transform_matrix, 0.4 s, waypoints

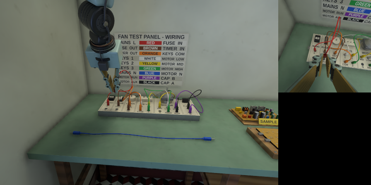R 540 -679 171, 1 -51 -86, -100 0 0, 11. Base. Camera 361 2 416, 8 -93 -36, -100 -8 1
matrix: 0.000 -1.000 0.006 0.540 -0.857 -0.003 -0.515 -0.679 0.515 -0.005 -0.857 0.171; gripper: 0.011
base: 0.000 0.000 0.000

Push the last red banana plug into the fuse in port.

matrix: 0.000 -1.000 0.001 0.538 -0.866 -0.001 -0.500 -0.670 0.500 -0.001 -0.866 0.100; gripper: 0.006
